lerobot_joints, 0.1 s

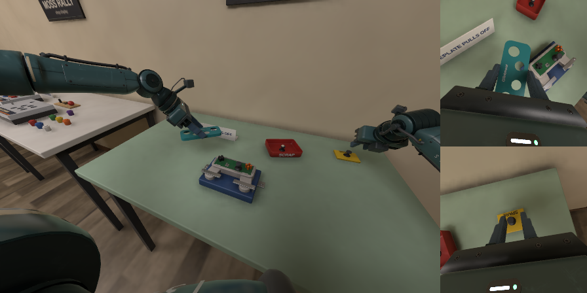R joints 71 38 -51 66 -132 69 25, 711 -335 71, 66 -5 -75, -8 -100 -1, 30. L joints -41 127 36 98 141 -44 139, 528 237 134, 35 -52 -78, -83 -55 0, 56. Torso joints 246. Base. Head 18 35. Camera 113 27 390, 77 25 -58, 31 -95 0
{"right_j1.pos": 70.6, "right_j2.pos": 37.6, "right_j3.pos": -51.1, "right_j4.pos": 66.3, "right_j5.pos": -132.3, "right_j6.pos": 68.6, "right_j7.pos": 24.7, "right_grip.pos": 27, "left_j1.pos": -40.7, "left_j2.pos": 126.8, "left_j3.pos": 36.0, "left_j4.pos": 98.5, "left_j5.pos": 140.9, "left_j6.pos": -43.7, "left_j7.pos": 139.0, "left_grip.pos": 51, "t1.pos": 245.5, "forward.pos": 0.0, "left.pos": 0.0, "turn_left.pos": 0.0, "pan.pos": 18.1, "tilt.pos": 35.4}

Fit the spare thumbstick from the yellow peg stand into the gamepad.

{"right_j1.pos": 70.4, "right_j2.pos": 37.0, "right_j3.pos": -51.4, "right_j4.pos": 65.4, "right_j5.pos": -132.6, "right_j6.pos": 67.9, "right_j7.pos": 24.7, "right_grip.pos": 27, "left_j1.pos": -40.7, "left_j2.pos": 126.8, "left_j3.pos": 36.0, "left_j4.pos": 98.4, "left_j5.pos": 141.0, "left_j6.pos": -43.7, "left_j7.pos": 138.9, "left_grip.pos": 42, "t1.pos": 245.5, "forward.pos": -0.2, "left.pos": -0.1, "turn_left.pos": 0.0, "pan.pos": 18.1, "tilt.pos": 35.4}
